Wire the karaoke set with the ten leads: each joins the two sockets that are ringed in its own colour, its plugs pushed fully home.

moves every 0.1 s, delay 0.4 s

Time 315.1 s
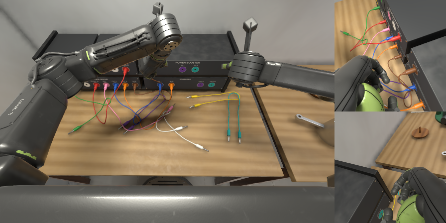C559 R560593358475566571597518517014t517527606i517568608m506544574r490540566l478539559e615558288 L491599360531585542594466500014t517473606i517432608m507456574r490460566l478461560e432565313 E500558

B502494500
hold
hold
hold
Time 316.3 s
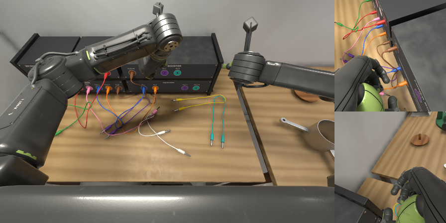C559 R561593358475566571597518517014t517527606i517568608m506544574r490540566l478539559e615558288 L491599360531585542594466500014t517473606i517432608m507456574r490460566l478461560e432565313 E500558

L502523473502525503500
L504527468503529504500
L507528466504531504500e478508491
L509527466504532504500e480506491
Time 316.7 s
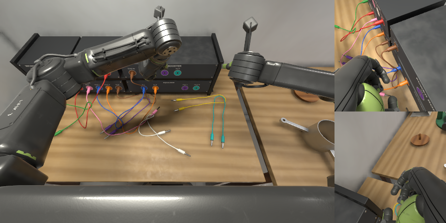C559 R561593358475566571597518517014t517527606i517568608m506544574r490540566l478539559e616558288 L491601358533585541594467493014t517473606i517432608m507456574r490460566l478461560e431567313 E500558

L510527467505532503500e482508490
L511527467505531502500e483509490
L511527467505531501500e483509489
L512527467506531501500e484508490
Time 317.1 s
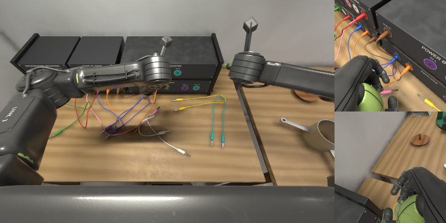C559 R561593358475566571597518517014t517527606i517568608m506544574r490540566l478539559e616558288 L494612344542586529584474453014t517473606i517432608m507456574r490460566l478461560e421571309 E500558

L512526467506532501500e486507490
L512527467505532500500e487507490
L512527467505531499500e489507491
L511529468506531498500e490507491
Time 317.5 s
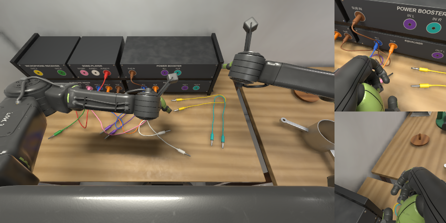C559 R561593358475566571597518517014t517527606i517568608m506544574r490540566l478539559e616558288 L500625330549586513553482417014t517473606i517432608m507456574r490460566l478461560e414575304 E500558

L510529470505531497500e492506492
L509529472505530497500e495505494
L508528476504527497500
L506521482503520498500
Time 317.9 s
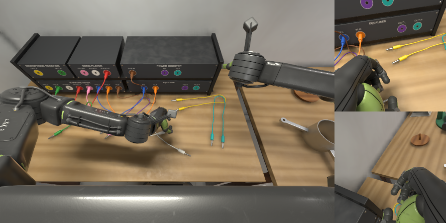C559 R561593358475566571597518517014t517527606i517568608m506544574r490540566l478539559e616558289 L506637314551586495508490401014t517473606i517432608m507456574r490460566l478461560e409579300 E500558

L504514488502513498500
L502506494501507499500
hold
hold
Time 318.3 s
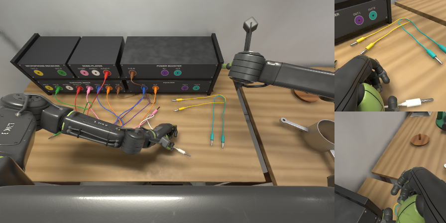C559 R561593359475566571597517517014t517527606i517568608m506544574r490540566l478539559e616558289 L510650302548585479464498407014t517473606i517432608m507456574r490460566l478461560e407582298 E500558

hold
hold
hold
L500500500
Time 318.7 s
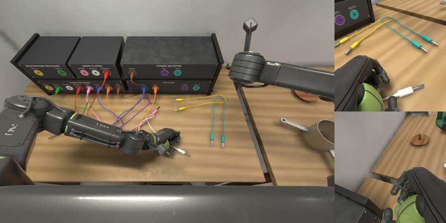C559 R561593359475566571597518517014t517527606i517568608m506544574r490540566l478539559e616558289 L511654298546585475452500412014t517473606i517432608m507456574r490460566l478461560e407583298 E500558

hold
L500499500
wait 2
L504502497
L508505494500499499500
L511508492
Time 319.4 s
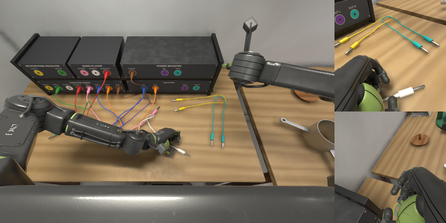C559 R561593359475566571597518517014t517527606i517568608m506544574r490540566l478539559e616558289 L511654299546585475452500412014t517473606i517432608m507456574r490460566l478461560e407583298 E500558

L512511492500499500500
L509513494500499500500e511512499
L503512497
L500509498
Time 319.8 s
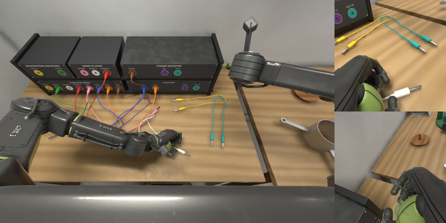C559 R561593359475566571597518517014t517527606i517568608m506544574r490540566l478539559e616558289 L514656297547585475453500412014t517473606i517432608m507456574r490460566l478461560e409585297 E500558

L499505499
L499503499
hold
hold
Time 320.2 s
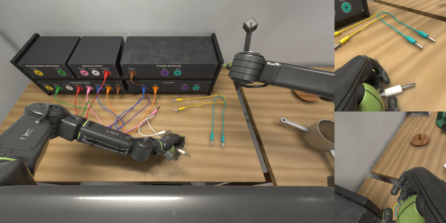C559 R561593359475566571597518517014t517527606i517568608m506544574r490540566l478539559e616558289 L517661295547585475454500411014t517473606i517432608m507456574r490460566l478461560e413590296 E500558

Lt499501501i500500501
Lt499496501i500504501
hold
Lt500495500i501505500
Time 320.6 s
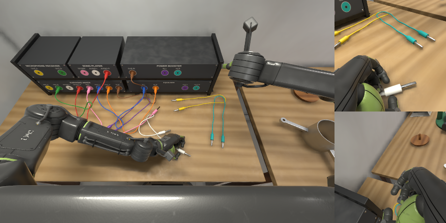C559 R561593359475566571597517517014t517527606i517568608m506544574r490540566l478539559e616558289 L517662296548584476454500411014t518473606i517432607m507456574r490460566l478461560e413591296 E500558

Li501505500
Li500505500
Lt499500500i500505500
Lt499503500i500504500
Li501504501
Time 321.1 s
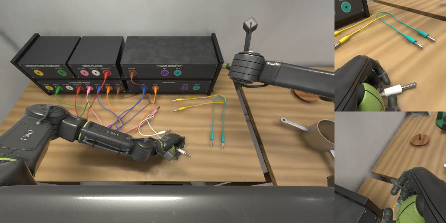C559 R561593359475566571597518517014t517527606i517568608m506544574r490540566l478539559e616558289 L517662296548585476454500411010t518471606i518436608m507456574r490460566l478461560e413591296 E500558

Li501504501
Lt499502501i500504501
Li500504500
Li499500500
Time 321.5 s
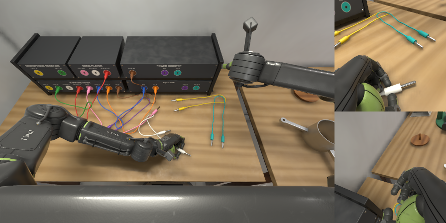C559 R561593359475566571597518517014t517527606i517568608m506544574r490540566l478539559e616558289 L517662296548585476454501411006t518469606i518441607m507456574r490460566l478461560e413591296 E500558

Lt499498500i500502499m500500499r500500499l501500499
Lt500496499i501503498m500500497r500500497l501500497
hold
Lm500500497r500500497
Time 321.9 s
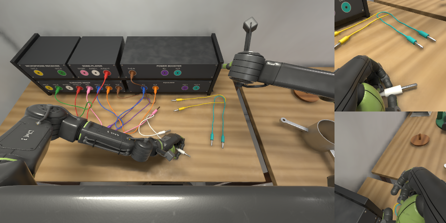C559 R561593359475566571597518517014t517527606i517568608m506544574r490540566l478539559e616558289 L517662296548585476454501411006t518471606i519445608m507456574r490460566l478461560e413591296 E500558

Lt499498500i500504499m500500497r500500497l501500497
hold
Lm500500497r500500497
L499502499t500492496i502510495m500500497r500499498l500499499
